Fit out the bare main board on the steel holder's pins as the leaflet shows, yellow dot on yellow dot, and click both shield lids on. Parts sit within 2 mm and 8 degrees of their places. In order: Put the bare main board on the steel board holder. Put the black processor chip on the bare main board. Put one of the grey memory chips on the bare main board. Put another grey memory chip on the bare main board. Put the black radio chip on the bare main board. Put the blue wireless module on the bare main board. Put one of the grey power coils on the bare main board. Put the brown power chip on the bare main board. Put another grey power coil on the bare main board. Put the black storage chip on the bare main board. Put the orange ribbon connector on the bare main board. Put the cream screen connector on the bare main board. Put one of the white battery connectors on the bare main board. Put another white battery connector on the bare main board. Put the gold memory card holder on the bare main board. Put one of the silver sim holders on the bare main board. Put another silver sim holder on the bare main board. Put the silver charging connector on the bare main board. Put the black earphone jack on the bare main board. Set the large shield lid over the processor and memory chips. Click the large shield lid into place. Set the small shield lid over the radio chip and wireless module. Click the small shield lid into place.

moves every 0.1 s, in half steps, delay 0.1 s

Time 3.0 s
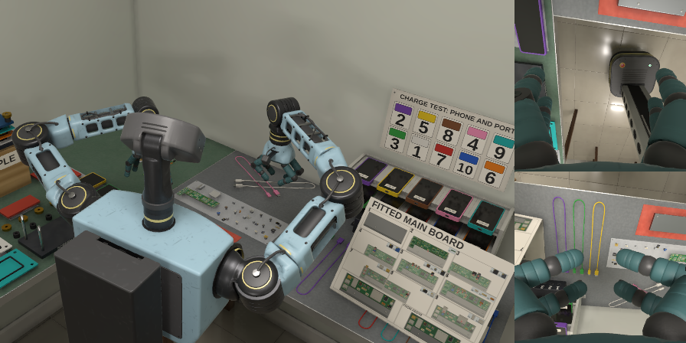C532 R527701563500600500412500547029t519477609i519522608m481522608r481478608e558660494 L432722591500600500589500453112t519566631i519434631m481434631r481566631e366678555

R500448496e498452502 L500448496e502450502
R500434496e496444502 L500434496e504442502
R502436496e496444502 L500436496e504444502
R502442498e498448502 L500442496e504446502
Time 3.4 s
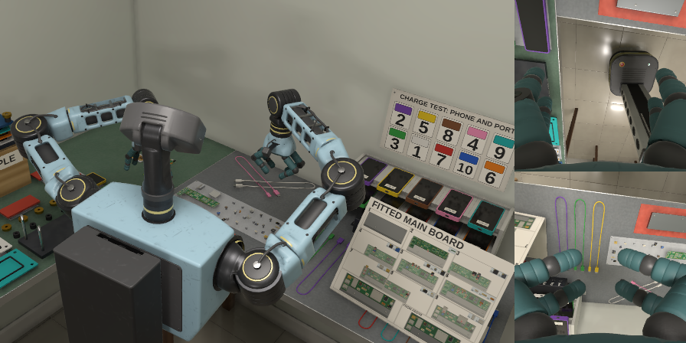C532 R527692563500600500412500547031t519477609i519523609m481523609r481477609e558651494 L432713591500600500589500453112t519566631i519434631m481434631r481566631e366669555

R502446498e498448502 L502444496e504446502
R500448498e498448502 L502446498e502446502
R500446496e498448502 L502446498e502446502
R500450496e500452502 L500450496e502448502
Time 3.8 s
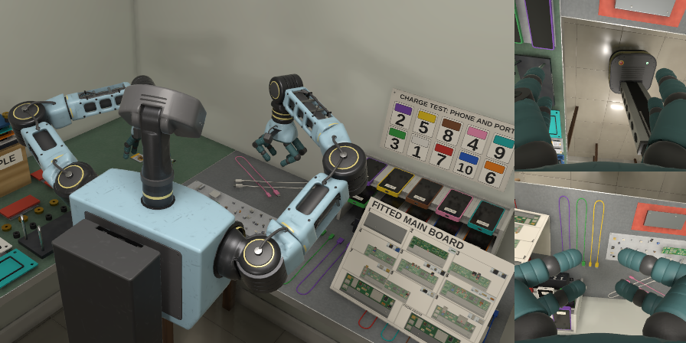C532 R527683563500600500412500547031t519477609i519523609m481523609r481477609e557642494 L432704591500600500589500453112t519566631i519434631m481434631r481566631e366660555

R500460496e504454502 L500460496e500452502
R502478496
hold
hold
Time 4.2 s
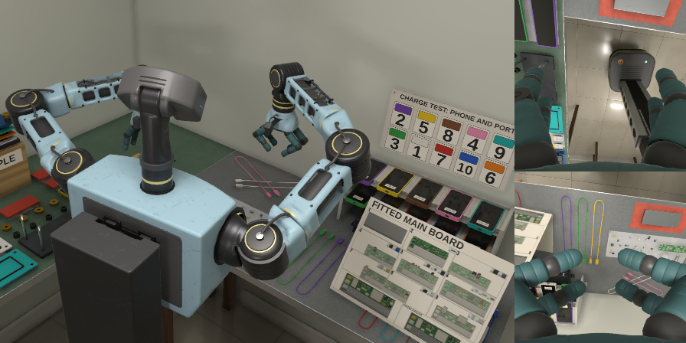C532 R527677563500600500412500547031t519477609i519523609m481523609r481477609e558636494 L432698591500600500589500453112t519566631i519434631m481434631r481566631e366654555

hold
hold
hold
hold
B503505502
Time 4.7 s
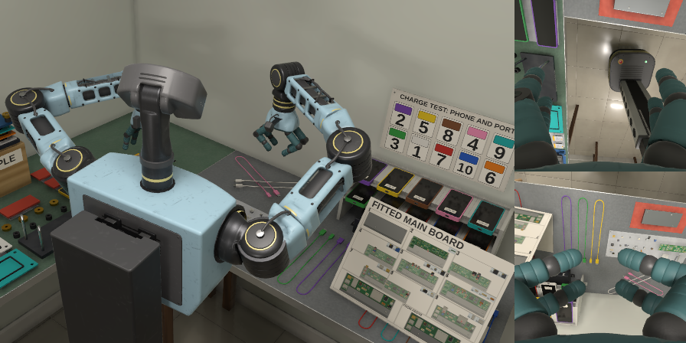C532 R527677563500600500412500547031t519477609i519523609m481523609r481477609e558636494 L432698591500600500589500453112t519566631i519434631m481434631r481566631e366654555

B509513505
B515522509
B521530513
B526538516
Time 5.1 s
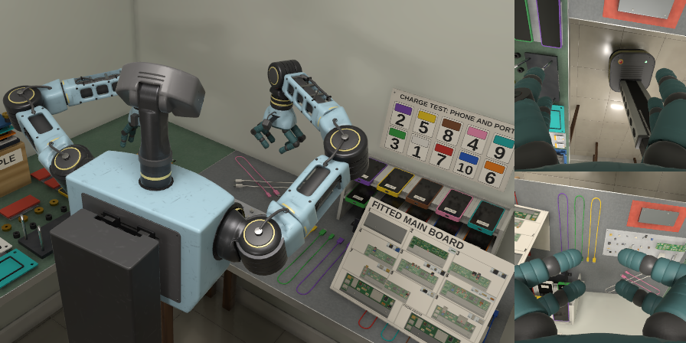C532 R523677569500600500411499546031t519477609i519523609m481523609r481477609e553636505 L428697596500600500589500455112t519566631i519434631m481434631r481566631e359654561

B530545519
B533551521
B536555523
B538558525
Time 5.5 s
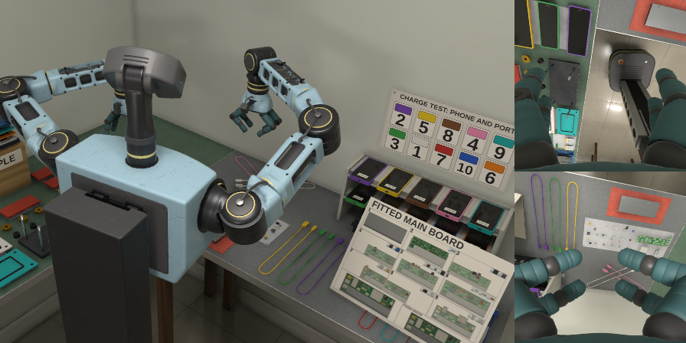C532 R504677594500600500409500541031t519477609i519523609m481523609r481477609e538636532 L408698615500600500592500460112t519566631i519434631m481434631r481566631e341654577

B539559526
B540560525
B539558524
B537556523
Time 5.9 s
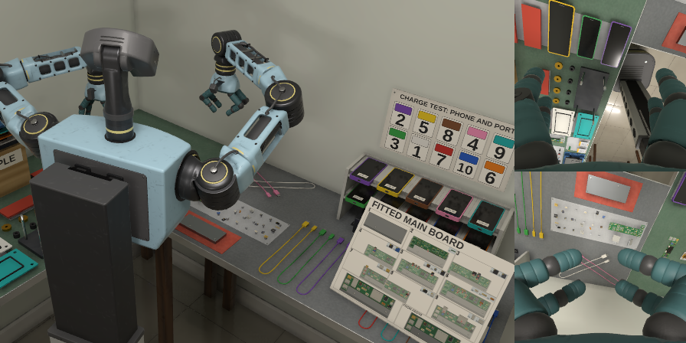C532 R480677623500600500406500534031t519477609i519523609m481523609r481477609e518636563 L382698637500600500594500467112t519566631i519434631m481434631r481566631e319654594

B535552522
B532547520
B527540517
B522533514
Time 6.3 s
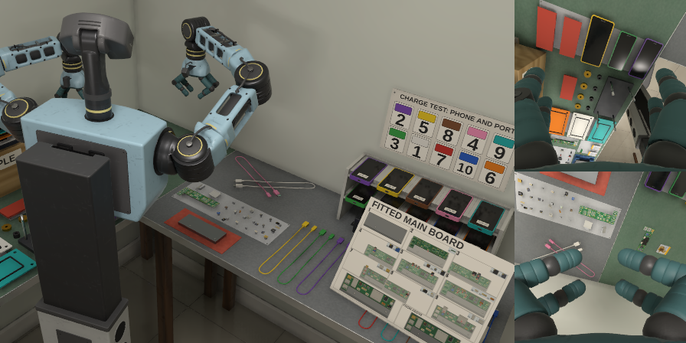C532 R457677646500600500404500528031t519477609i519523609m481523609r481477609e501636587 L359698654500600500596500473112t519566631i519434631m481434631r481566631e300654606

B517525511
B511516507
B505507503
hold
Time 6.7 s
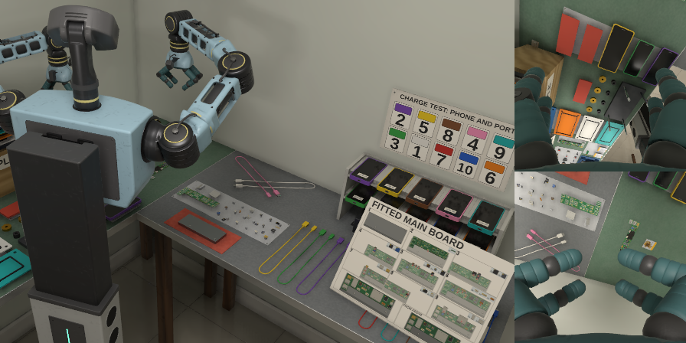C532 R447677656500600500403500525031t519477609i519523609m481523609r481477609e495636596 L349698662500600500597500475112t519566631i519434631m481434631r481566631e292654611

hold
hold
hold
hold
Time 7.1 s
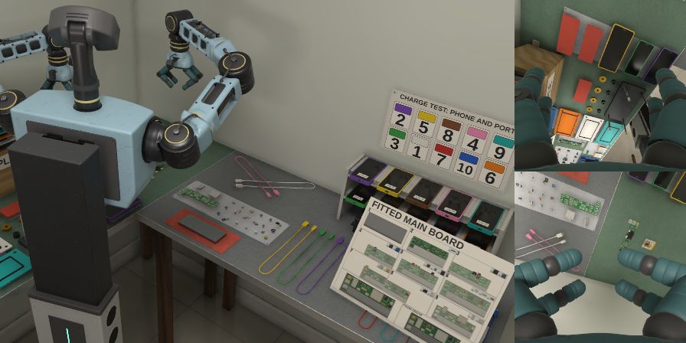C532 R448677655500600500403500525031t519477609i519523609m481523609r481477609e494636596 L350698661500600500597500475112t519566631i519434631m481434631r481566631e293654611

R500502500
R504512494498498498500 L502498496
R508536486494496496500
R511570476488490492500e504518506
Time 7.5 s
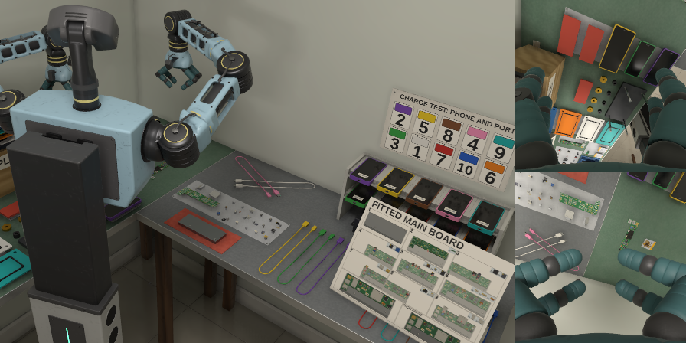C532 R447678656501600499403501525031t519477609i519523609m481523609r481477609e494637597 L349698661500600500597500475112t519566631i519434631m481434631r481566631e293654611

R513610466482486490500e506524508
R515644448474480487500e510534510
R522678423466474485500e512546512
R531708391460468485500e516558512
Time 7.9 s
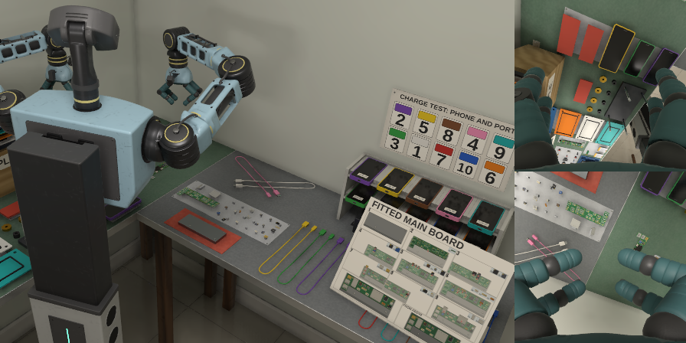C532 R450697650508599489402509516031t519477609i519523609m481523609r481477609e496642598 L349698661500600500597500475112t519566631i519434631m481434631r481566631e293654611

R542734359458466487500e520570511
R546752351472468491500e524578507
R535736397504476500500e526576501
R506684486546486511500e522562497
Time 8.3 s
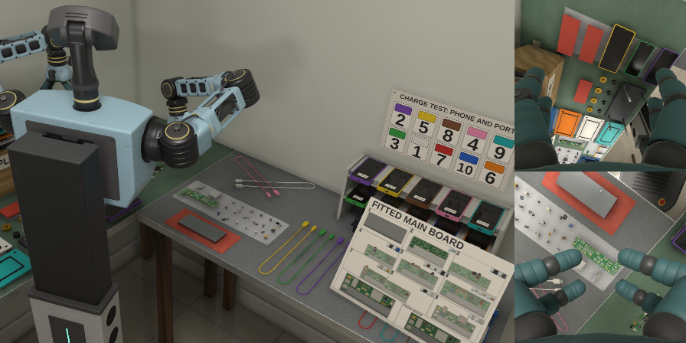C532 R456737628519594472402518494031t519477609i519523609m481523609r481477609e500654599 L349698661500600500597500475112t519566631i519434631m481434631r481566631e293654611

R472612583579494526500e520546493
R440544652601500541500
R415484686609498555500
R395434689608490565500e518522488
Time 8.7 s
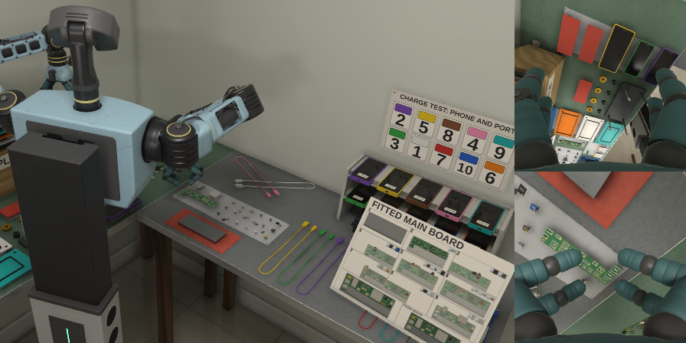C532 R452757642506599513400507496031t519477609i519523609m481523609r481477609e502661598 L349698661500600500597500475112t519566631i519434631m481434631r481566631e293655611

R381398667600478573500e516520488 Le502496502
R373374627588464576500e516520490
R370366578574450574500e518520488
R377372527558436566500e518526486 Le500502502
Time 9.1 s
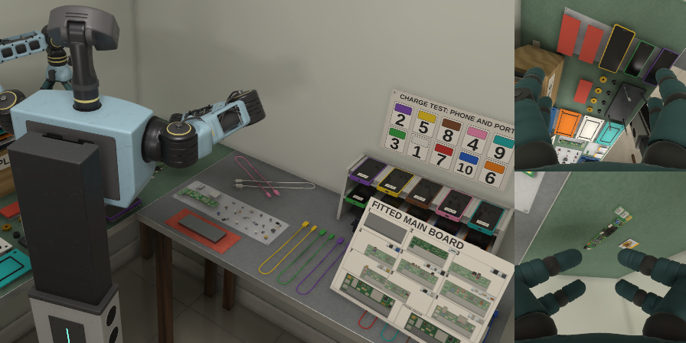C532 R430741670465573559406473478031t519476609i519523609m481523609r481477609e504664597 L349698661500600500597500475112t519566631i519434631m481434631r481566631e293654611

R393394479543426553500e518530486
R414426442527418535500e518530484 Le502502504
R442466414514416514500e514530486
R475504401502418494500e512528488
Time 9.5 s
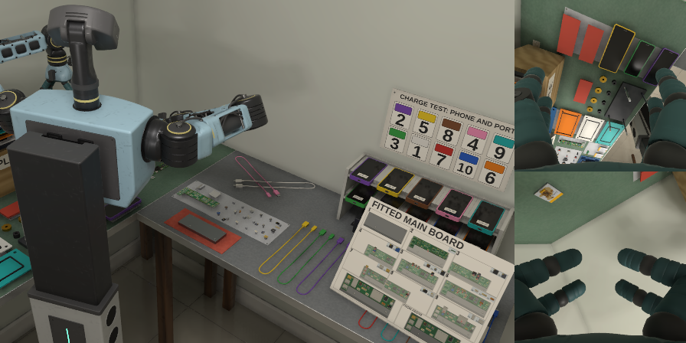C532 R411725666425544549435460436031t519476609i519523609m481523609r481477609e506667595 L349698661500600500597500475112t519566631i519434631m481434631r481566631e292655611

R511538400493426474500e512530486
R546566411487436456500e510528488
R578582428484450442500e508520490
R605590449484464430500e506518492
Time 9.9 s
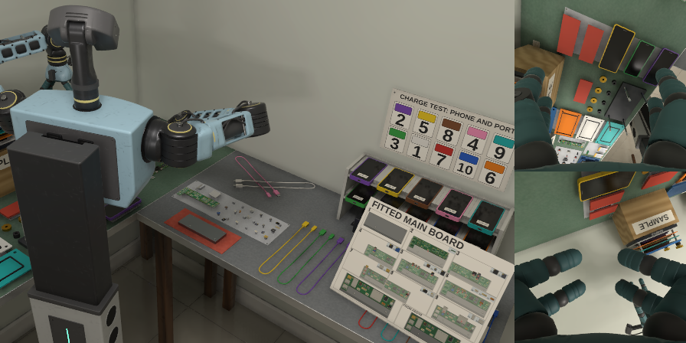C532 R412732648419557512461464415031t519476609i519523609m481523609r481477609e509671593 L349698661500600500597500475112t519566631i519434631m481434631r481566631e292655611

R625586469486476424500e504516494
R636578488488488422500e502512496
R642564502492498422500e504508494
R640546512498506426500e500506500
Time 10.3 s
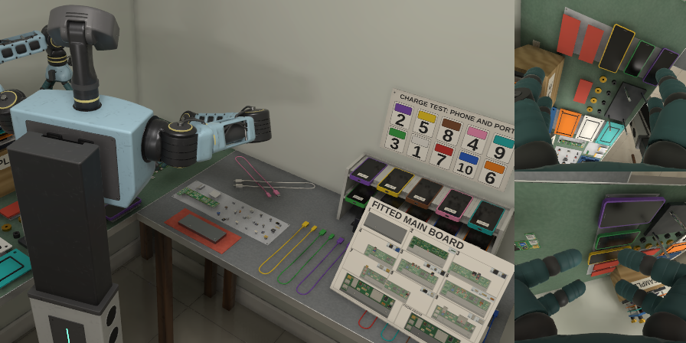C532 R433748642449586496460472412031t519476609i519523609m481523609r481477609e510674591 L349698661500600500597500475112t519566631i519434631m481434631r481566631e293655611

R630532518502510432500e502508496
R616520519504514440500e500508498
R598508519505514450500e498502502
R578502518505514460500e498500502
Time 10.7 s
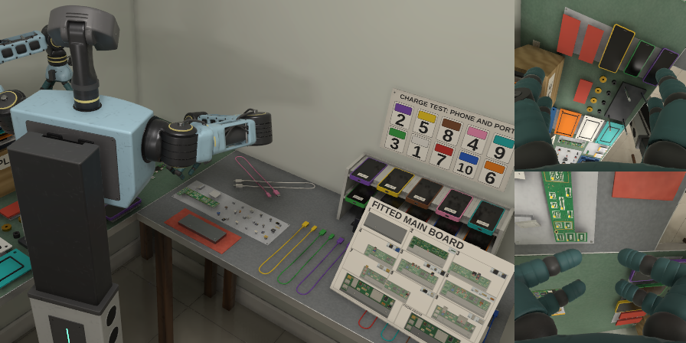C532 R455755644484599497449489415031t519476609i519523609m481523609r481477609e511675590 L349698661500600500597500475112t519566631i519434631m481434631r481566631e293655611

R556496516505510472500e498500502
R534496511504506482500
hold
R506496502
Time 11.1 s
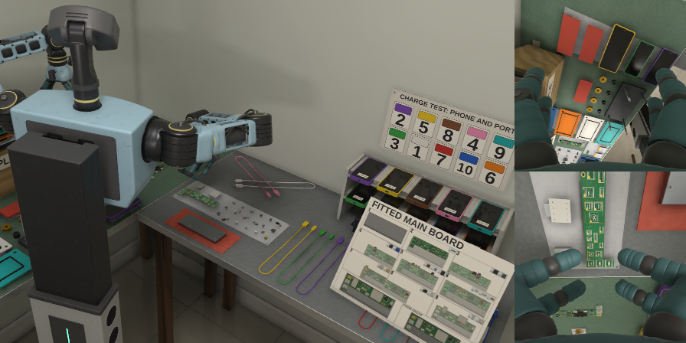C532 R464755646499600499443499418031t519476609i519523609m481523609r481477609e511675590 L349698661500600500597500475112t519566631i519434631m481434631r481566631e293655611

hold
hold
hold
hold
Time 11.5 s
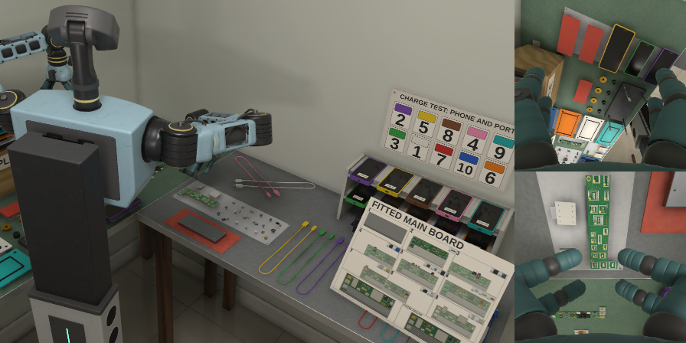C532 R465755646500600500443500418031t519476609i519523609m481523609r481477609e511675590 L349698661500600500597500475112t519566631i519434631m481434631r481566631e293655611

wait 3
R500498498
hold
hold
R500504498
R500510498
R502522498
R502534498500502500500
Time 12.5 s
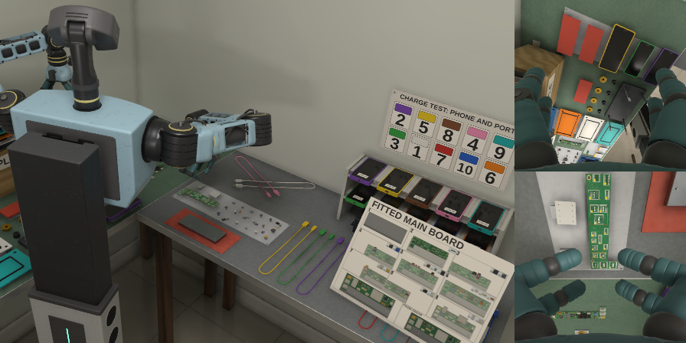C532 R465756646500600500443500418031t519476609i519523609m481523609r481477609e511676590 L349698661500600500597500475112t519566631i519434631m481434631r481566631e293655611

R502552500
R502568500
R502572498
R502564498
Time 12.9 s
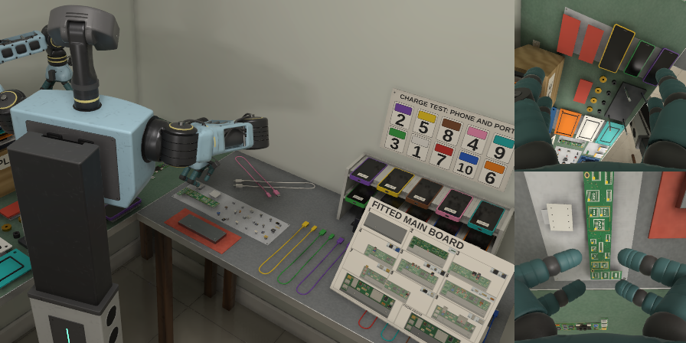C532 R465766647500600499443500418031t519476609i519523609m481523609r481477609e508681591 L349698661500600500597500475112t519566631i519434631m481434631r481566631e293655611

R502548498
R502532498
R502516498
hold
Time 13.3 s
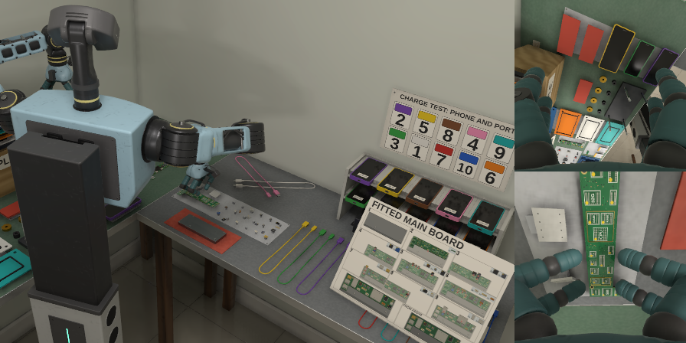C532 R465773647500600500443500418031t519476609i519523609m481523609r481477609e506684592 L349698661500600500597500475112t519566631i519434631m481434631r481566631e292655611

hold
hold
R500512498
R500524498500500502500
R500530496
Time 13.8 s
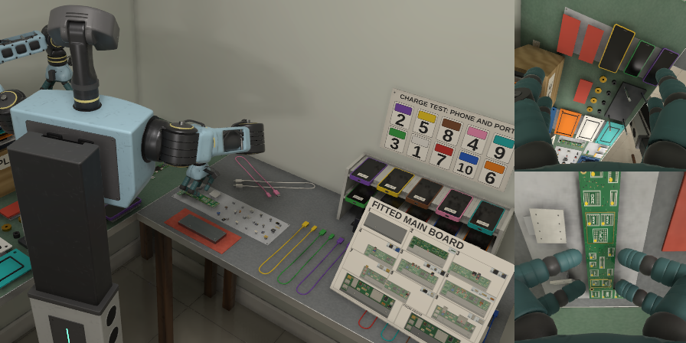C532 R465774647500600500443500418031t519476609i519523609m481523609r481477609e506685592 L349698661500600500597500475112t519566631i519434631m481434631r481566631e293655611

R502526498
R502518496
R500510498
R500504498
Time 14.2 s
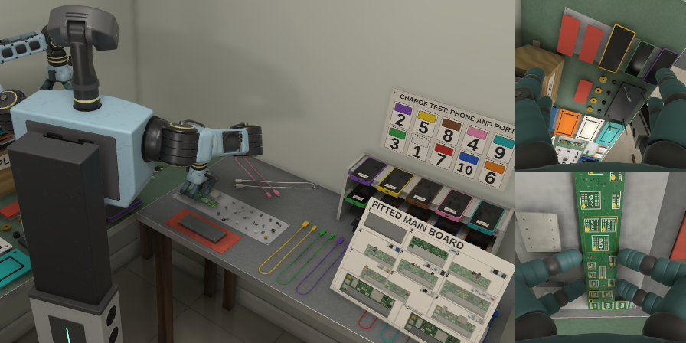C532 R465779647499600499443499418031t519476609i519523609m481523609r481477609e505687592 L349698661500600500597500475112t519566631i519434631m481434631r481566631e293655611

hold
hold
Rt500505500i500495500m500495500r500505500
hold
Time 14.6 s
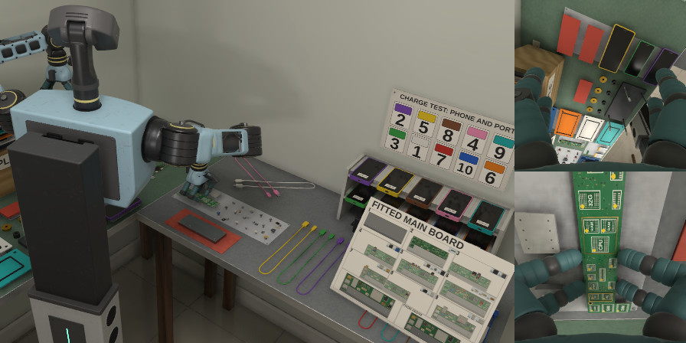C532 R465779647499600500443499418029t519477609i519523609m481522609r481477609e504687592 L349698661500600500597500475112t519566631i519434631m481434631r481566631e293655611

Rt500505500i500495500m500495500r500505500
Rt500500499i500499499m500499499r500501499
Rt500503498i500496498m500496498r500504498
Ri500496498m500496498
hold
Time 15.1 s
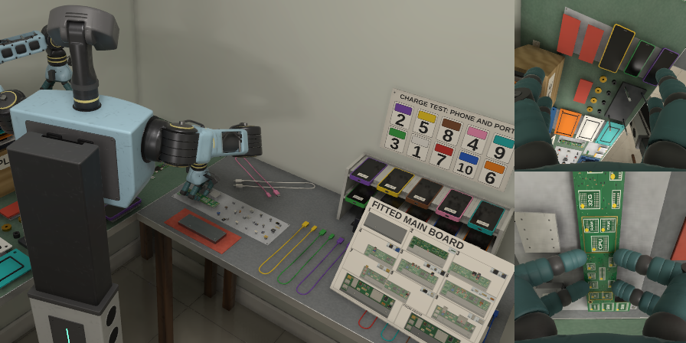C532 R465779647499600500443500418021t519481608i519519609m481519609r481481608e505687592 L349698661500600500597500475112t519566631i519434631m481434631r481566631e293655611

hold
R500496496
R502492496
R502482494
R502474488
R505470466
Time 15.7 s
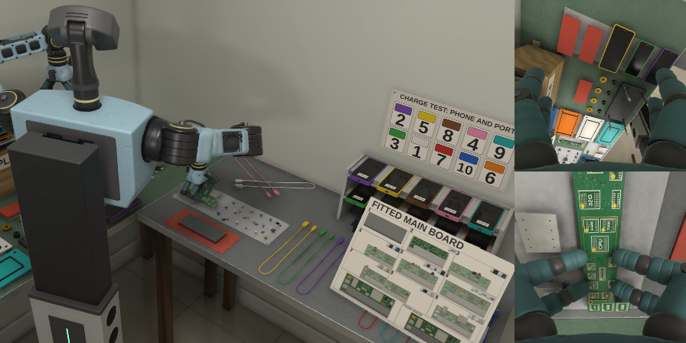C532 R465777646499600500443500418021t519481608i519519609m481519609r481481608e506686591 L349698661500600500597500475112t519566631i519434631m481434631r481566631e293655611

R512472442
R516476414500500500500
R521482397
R521488383e558478436
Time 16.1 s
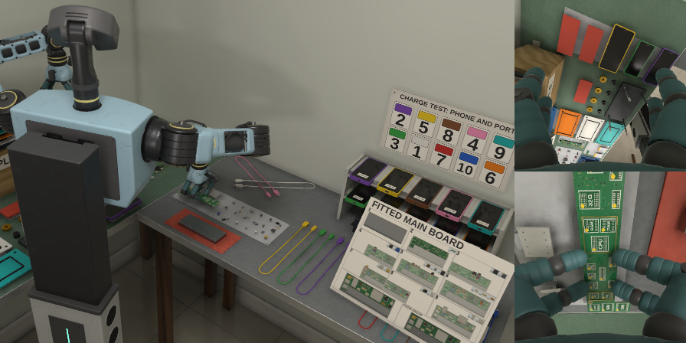C532 R467773637500600501443500418021t519481608i519519609m481519609r481481608e514682584 L349698661500600500597500475112t519566631i519434631m481434631r481566631e292655611

R521494379
R521498383
R519502392
R516504410
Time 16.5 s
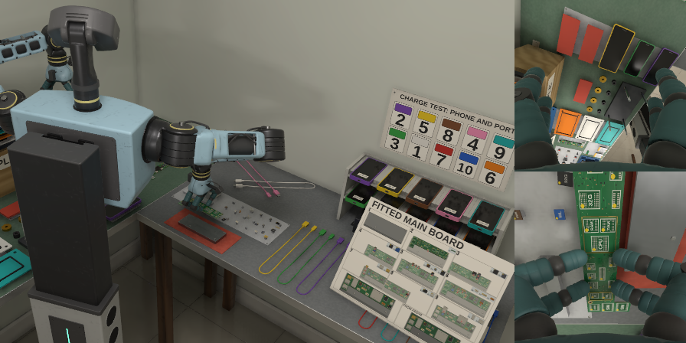C532 R471772618500600501442501418021t519481608i519519609m481519609r481481608e523680572 L349698661500600500597500475112t519566631i519434631m481434631r481566631e293655611

R512506430
R509506450
R505506468
R502502482
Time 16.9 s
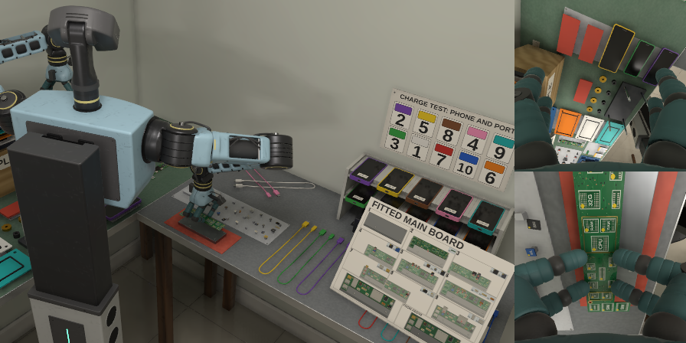C532 R473773606500600500443500418021t519481608i519519609m481519609r481481609e526680565 L349698661500600500597500475112t519566631i519434631m481434631r481566631e293655611

hold
hold
hold
R500508498498500500500
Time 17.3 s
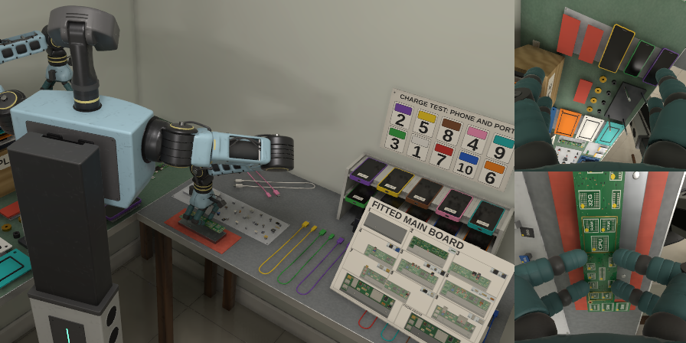C532 R473773605500600500442500418021t519481609i519519609m481519609r481481609e526680565 L349698661500600500597500475112t519566631i519434631m481434631r481566631e293655611

R502516498
R502520498
R500516498
R500512498
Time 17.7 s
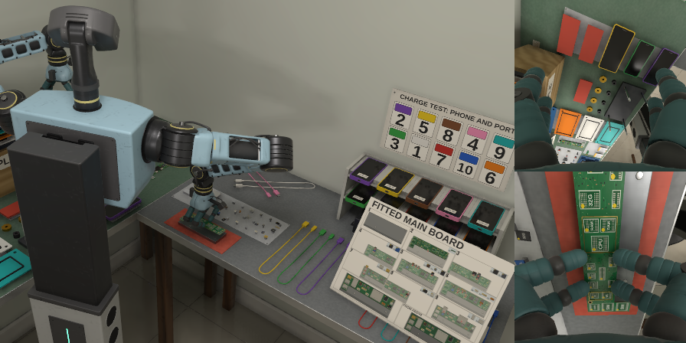C532 R473776605500600499443499418021t519481609i519519609m481519609r481481609e525681566 L349698661500600500597500475112t519566631i519434631m481434631r481566631e293655611

R500508498
R500506498
R500504498
R500504498
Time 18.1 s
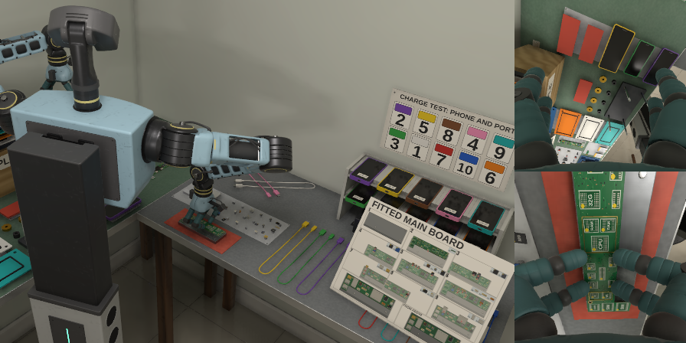C532 R473777605500600499442499418021t519481609i519519609m481519609r481481609e525682566 L349698661500600500597500475112t519566631i519434631m481434631r481566631e293655611

R500504498t500502499
R500504498t500501500i500498499m500498499r500502499
Rt500498500i500502500m500501500r500499500
Rt500496500i500504500m500504500r500496500
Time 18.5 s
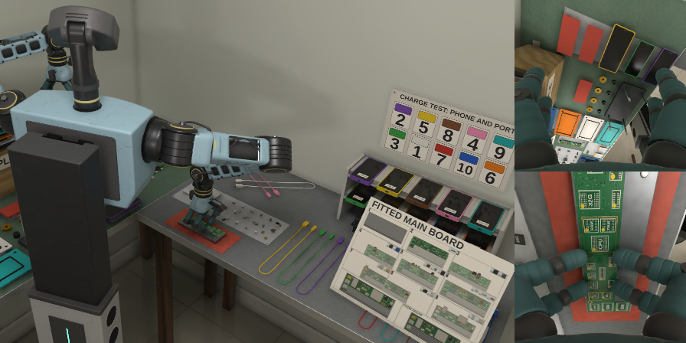C532 R473778605500600499442499418022t519481609i519519609m481519609r481481609e525682566 L349698661500600500597500475112t519566631i519434631m481434631r481566631e293655611

hold
Rt500496501i500504500m500504500r500496501
Rt500499500m500503500
Rm500503500
hold
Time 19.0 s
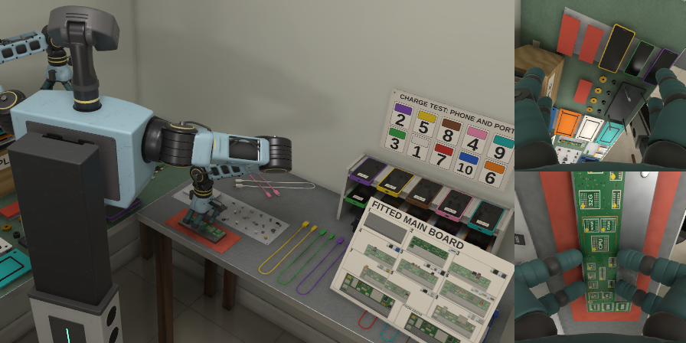C532 R473778605500600499442499418030t519477609i519523609m481524609r481477609e525682566 L349698661500600500597500475112t519566631i519434631m481434631r481566631e293655611

Rm500502501
Rm500501501
Ri500500501m500500501
hold
R500498498
R500492498m500500501
R504486498500500502500t500510500i500490500m500489500r500505500
R512480498i500495500
R532478501502500502500t500505500i500494499m500494499r500505499
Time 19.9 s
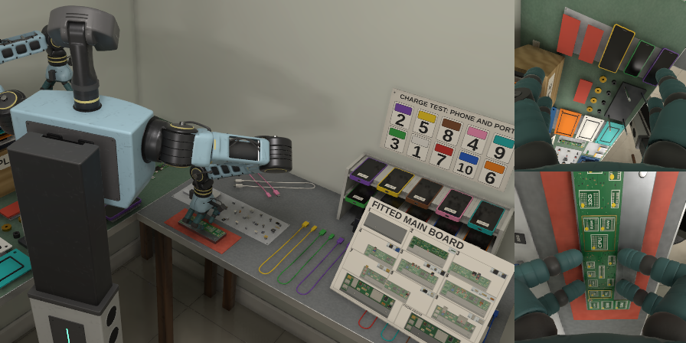C532 R473776605499600499442499418022t519481609i519520610m481520610r481479609e525681565 L349698661500600500597500475112t519566631i519434631m481434631r481566631e293655611

R554478501504500504500t500503500i500495499m500496499r500505499
R580480502506502506500m500498500r500505500e524466439
R602484501506502506500r500505500
R616488503506502506500m500498499r500502499
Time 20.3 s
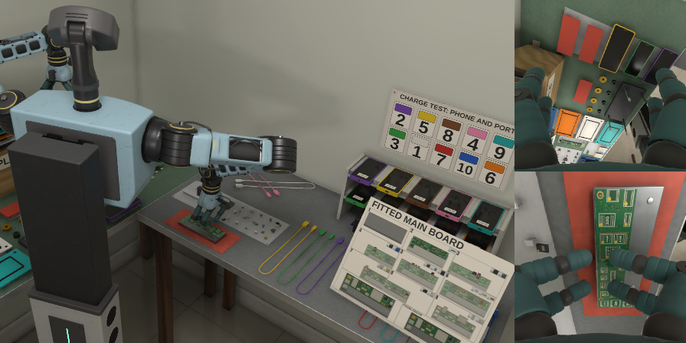C532 R482773605496600501442499418012t519486609i519514609m481514609r481484609e529676556 L349698661500600500597500475112t519566631i519434631m481434631r481566631e293655611

R624492503504502504500t500502499i500497499m500496498r500502498
R624494503504502504500t500501500i500500501m500499500r500501500
R624498503506502504500m500500501
R622500501506502504500t500499501i500501501
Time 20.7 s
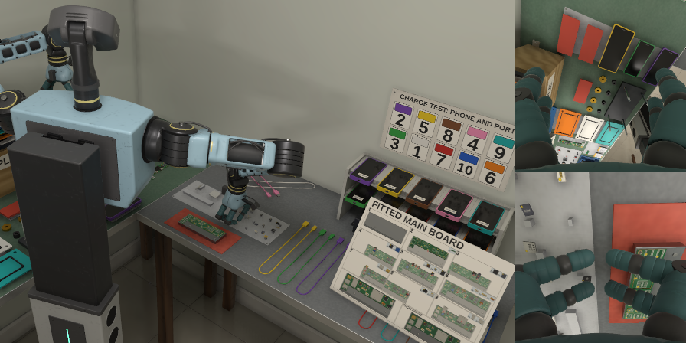C532 R503772606493600503441499419009t519488608i519512609m481512608r481487608e531673545 L349698661500600500597500475112t519566631i519434631m481434631r481566631e293655611

R616502503506502504500
R602502501504502504500m500501500
R582504502504502502500
R560502502504502502500
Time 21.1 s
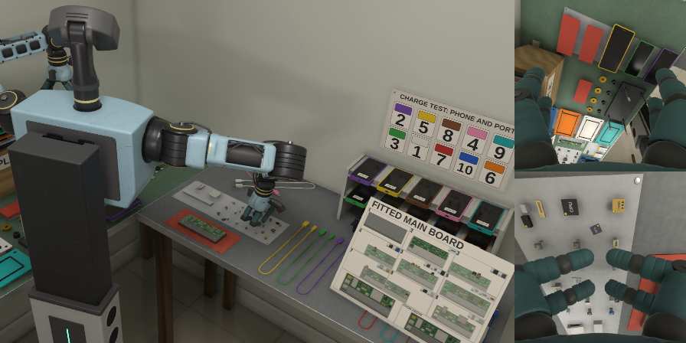C532 R522772607490599506441499420010t519487609i519513609m481513609r481487609e531672541 L350698661500600500597500475112t519566631i519434631m481434631r481566631e293655611

R538502501
R522502499
R510500498502500500500
hold
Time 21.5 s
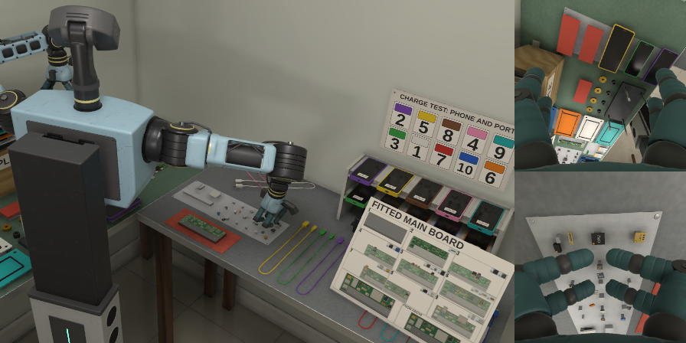C532 R529773607489599508440500420010t519487609i519513609m481513609r481487609e531672541 L350698661500600500597500475112t519566631i519434631m481434631r481566631e293655611

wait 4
R498500498
R496500498
hold
hold
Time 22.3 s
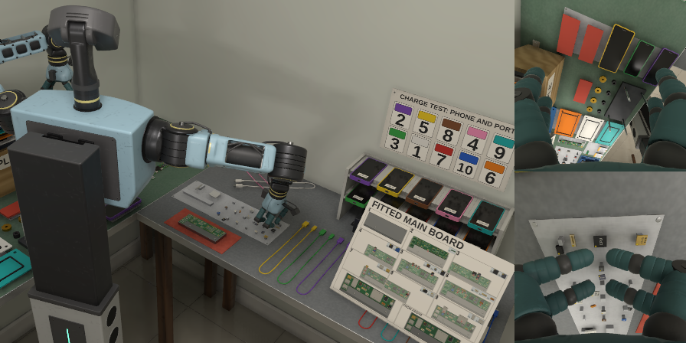C532 R529773607489599508440500420010t519487609i519513609m481513609r481487609e531672541 L350698661500600500597500475112t519566631i519434631m481434631r481566631e293655611

hold
R498510498500496500500
R498522498500494500500
R498528498500494500500
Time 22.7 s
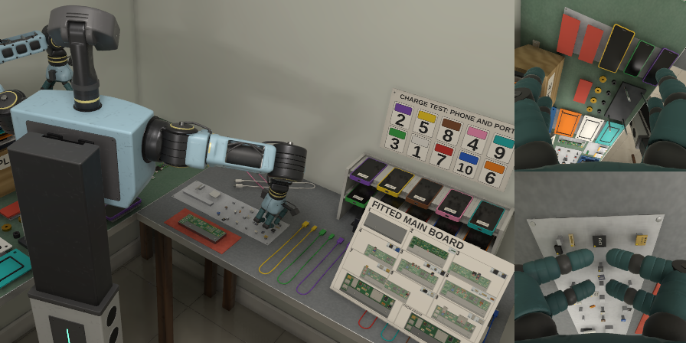C532 R528774607488599508441500419010t519487609i519513609m481513609r481487609e531673542 L349698661500600500597500475112t519566631i519434631m481434631r481566631e293655611

R500524498
R500516498
R500510498
hold
